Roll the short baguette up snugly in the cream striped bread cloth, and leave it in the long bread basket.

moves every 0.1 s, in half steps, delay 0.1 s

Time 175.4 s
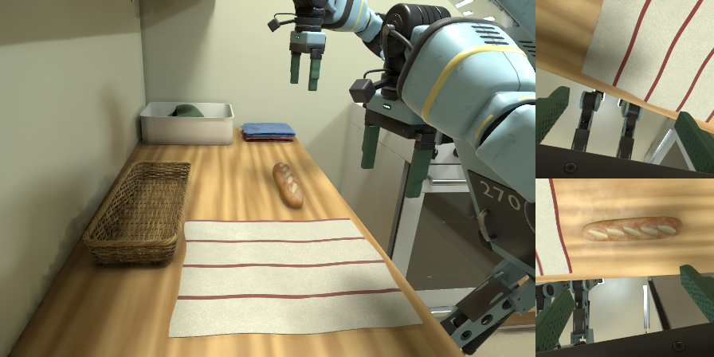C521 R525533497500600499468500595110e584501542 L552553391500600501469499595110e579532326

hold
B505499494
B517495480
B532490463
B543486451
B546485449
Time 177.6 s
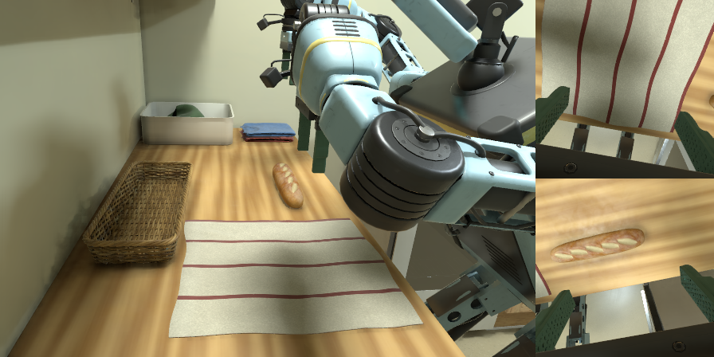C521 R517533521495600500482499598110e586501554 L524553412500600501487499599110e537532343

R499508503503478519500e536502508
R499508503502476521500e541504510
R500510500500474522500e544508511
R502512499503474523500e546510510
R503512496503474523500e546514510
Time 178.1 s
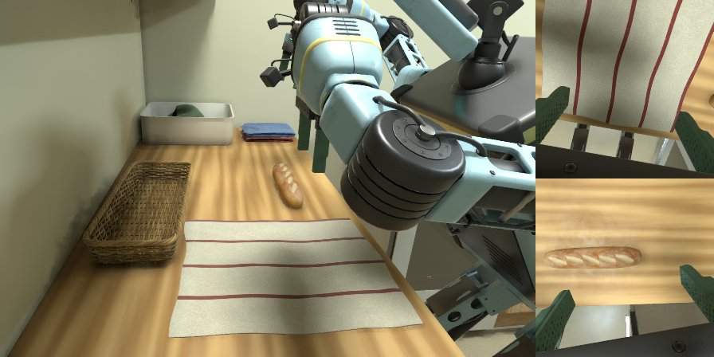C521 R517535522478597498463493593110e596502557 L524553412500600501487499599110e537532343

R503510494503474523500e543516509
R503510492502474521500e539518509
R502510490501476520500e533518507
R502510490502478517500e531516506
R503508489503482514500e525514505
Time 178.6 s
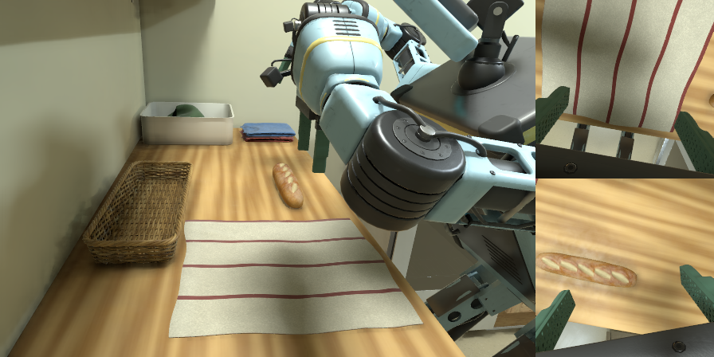C521 R517538520459591493445481581110e606506559 L524553412500600501487499599110e537532343

R502504490501486511500e518512504
R501504493500490509500e511510503
hold
hold
hold
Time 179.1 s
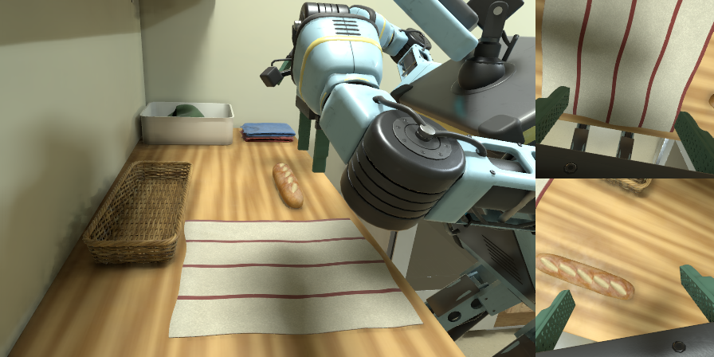C521 R518540518451587489438474574110e611509560 L524553412500600501487499599110e537532343

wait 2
R501502502
R503510501501496497500
R505522502499494494500e490526512
R506534503497490490500e483544518
R507546501499486489500e477554521
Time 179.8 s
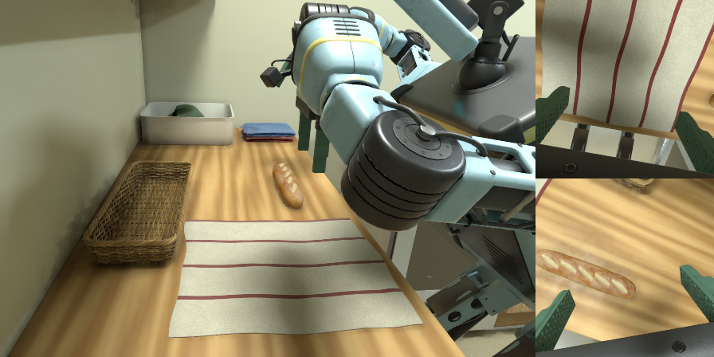C521 R518542519453588488436476573110e610511561 L524553411500600501487499599110e537532343

R508556494500482487500e468560521
R509562484501476484500e458568520
R508566473501468481500e445570516
R505566463504462482500e436570511
R503562455507458483500e423568504
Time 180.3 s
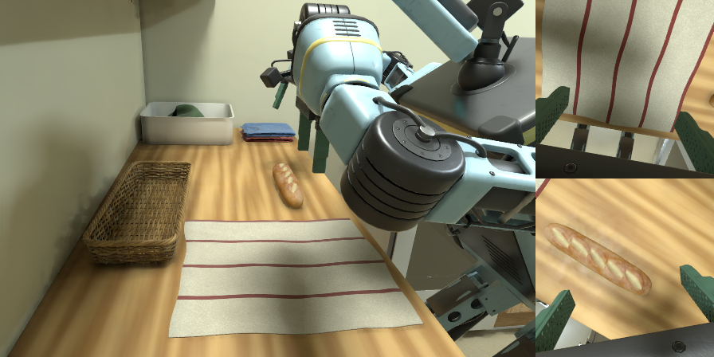C521 R521557516469593480420486558110e600528566 L524553412500600501487499599110e537532343

R505556450512456485500e417558496
R506548447515454485500e411548486
R504538448518452486500e410536480 Le498500501
R503530453519454490500e414524475
R501520459521458493500e422510471
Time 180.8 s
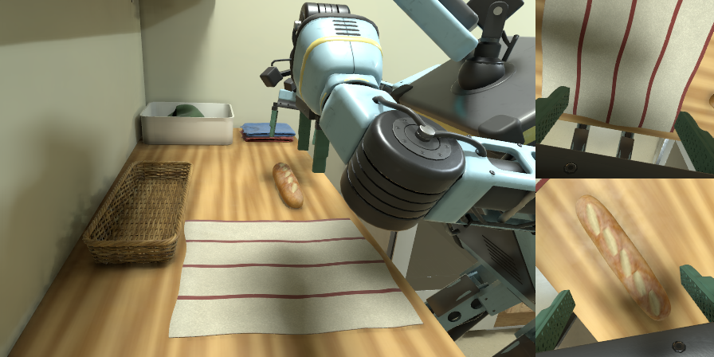C521 R522572503491598482402495519110e578542564 L524553412500600501487499599110e537532343

R503514467520462494500e432504470
R502506474519470497500e446498474
R501506481514478497500e459496479
R501502488510484497500e476494488
R500502496504492500500e490498494
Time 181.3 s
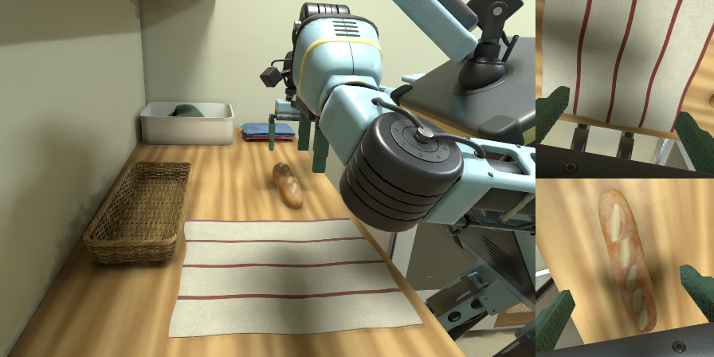C521 R522575494500600498401499487110e562543557 L524553412500600501487499599110e537532343

hold
hold
hold
R492536520500502500476 L506508481500516500494e508484473
R488574538 L512514462500532500500e516474444
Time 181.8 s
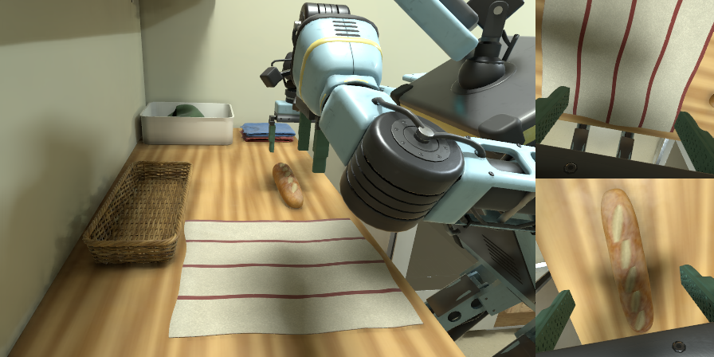C521 R522575494500600500401500483110e561543557 L524553412500600501487499599110e537532343

R490588541 L516516453500536500500e523474436
R493580533500502500500 L517516455500536500500e525476440
R495568521 L515518456500538500500e528472442
R497558508 L515516456500538500500e531472443
R501556502 L516518453499536498500e530476450
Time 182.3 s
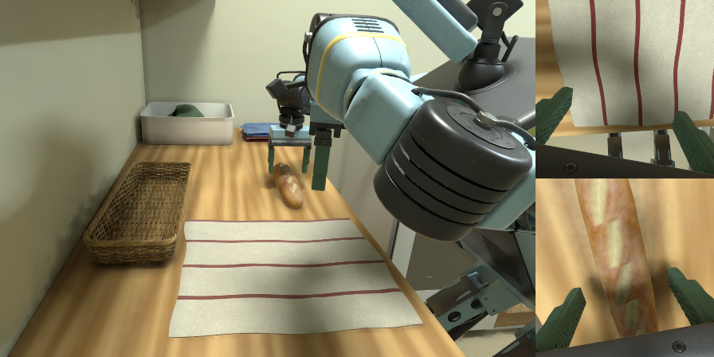C521 R520596502500600500401500485086e569547561 L527558400500600501520499598104e543525327

R500550500500500500468 L516516453499536498500e533476451
R500532500 L515518456500538500500e529492456
L515518456500538500500e524512456
R500498500 L515518456500536500500
L514516459500534500500
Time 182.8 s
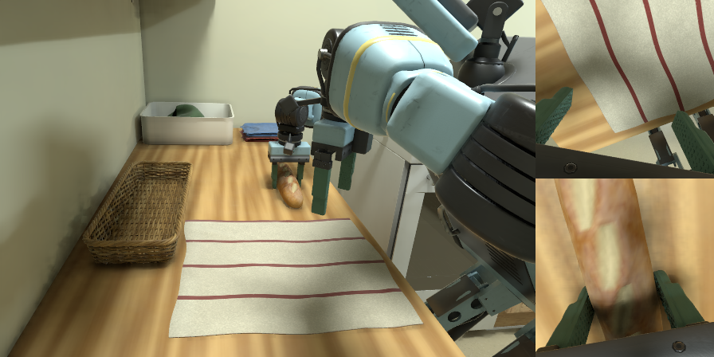C521 R520606503500600500401500485059e570549561 L532563388500600500553500585104e551523314

R500498500 L508510473499522498500
R500498500500500500495 L503504489
R500498500
hold
hold
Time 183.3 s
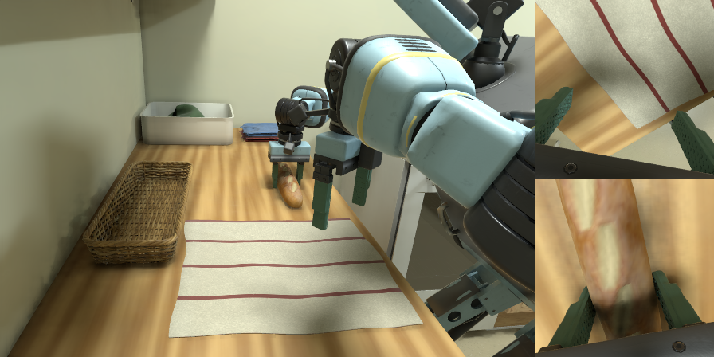C521 R520605503500600500401500485057e570548561 L533565382500600500566500575104e554526309

hold
hold
R499464498 L506508481500516500500
R498432492 L512514462500532500500
R496434462 L516518453500536500500
R494460429 L517518455500536500500
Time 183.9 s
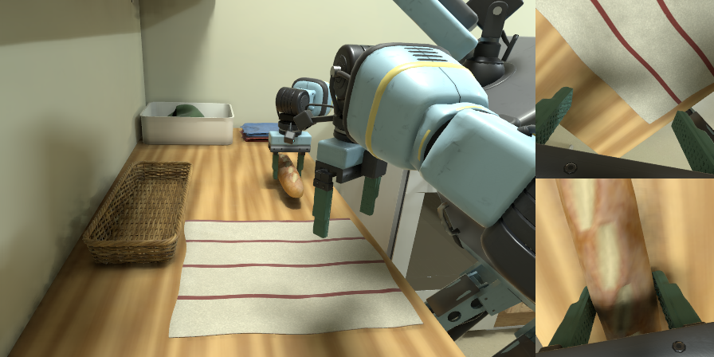C521 R519596501500600500401500485057e569547561 L535567377500600500576500565104e556528305

R490484408502502499500e417514454 L515518456500538500500
R488496400e410512441 L514518454500538500500
R489500397 L516518453500536500500
R491500396 L517518455500536500500e542512464
R491500396499502503500 L515516456500538500500
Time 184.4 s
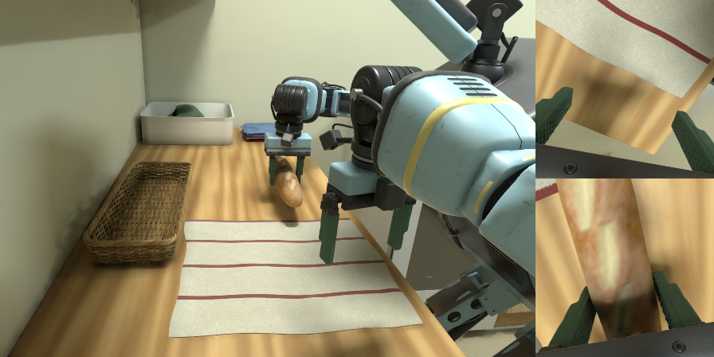C521 R517593476501600501401501486057e548550547 L539572365500600500594500535104e566534295

R491502398 L514516459500536500500
R491502398 L508512473500522500500
R489500397
R489502397500502500500 L500500500
R489502397e457498405
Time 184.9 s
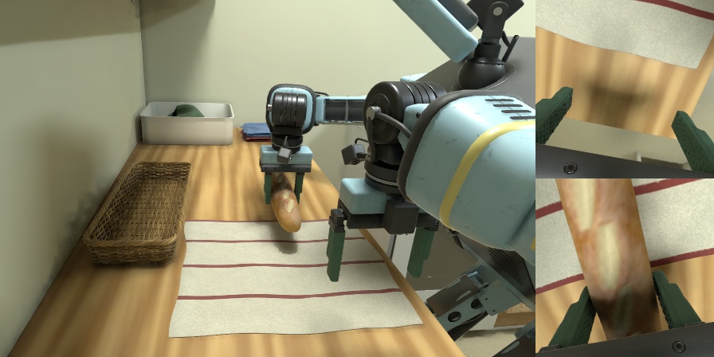C521 R514594448500600501401500487057e529554524 L541575358500600500599500515104e574537289

R489500397e464494406
R491500398498500501500e472496408
R492506400498502501500
R494510404
R501522411
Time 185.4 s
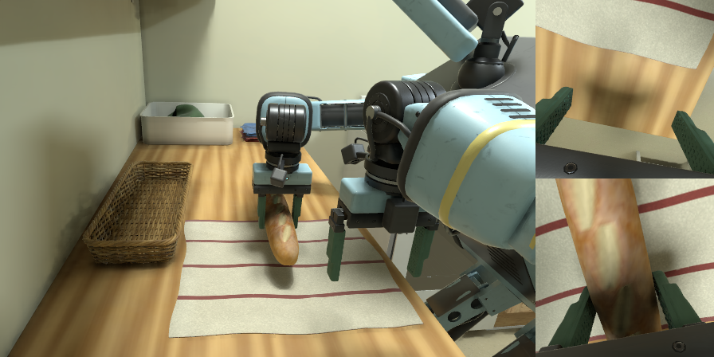C521 R511595418501600501401501489057e520553493 L541575358500600500599500515104e574537289

R505528425
R504520457
hold
hold
hold
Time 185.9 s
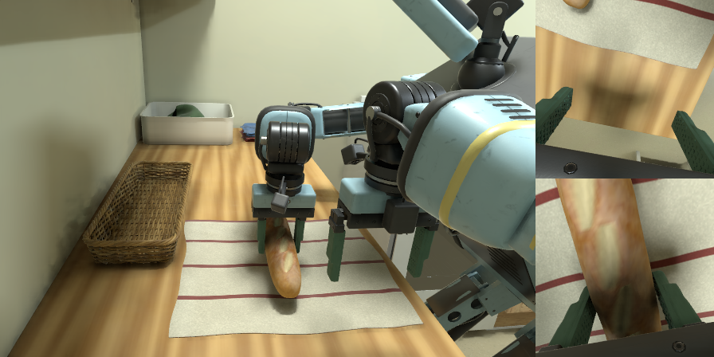C521 R512599408500600500401500489057e519555483 L541575358500600500599500515104e574537289

R501512502
R500524504
R499530507500498500500
R499528507500498500523
R500518504
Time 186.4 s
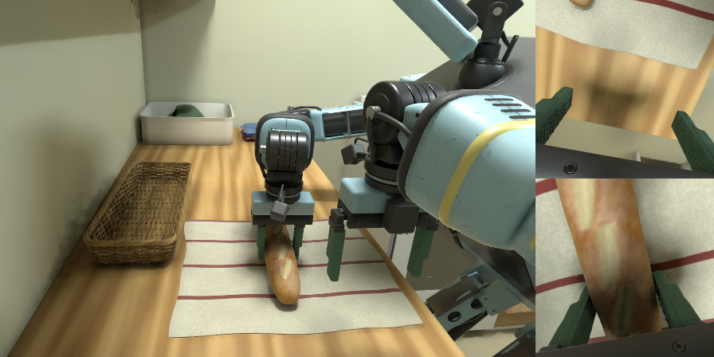C521 R512604409500600500401500488057e520558484 L541575358500600500599500515104e574537289

hold
hold
L502502504500500500472
R500498500 L508514519
R500492500500500500496 L515526533
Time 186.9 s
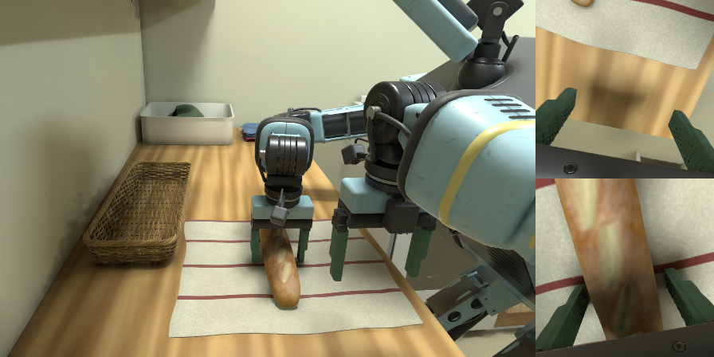C521 R512606409500600500401501488080e520559485 L542575358500600500599500515090e574537289

R500462500 L520532542500502500500
R504434503e494460501 L520532542
R521434518e494454519 L520534542500502500500
R543452538e496454540 L520534542
R562476558e500472561 L520532542
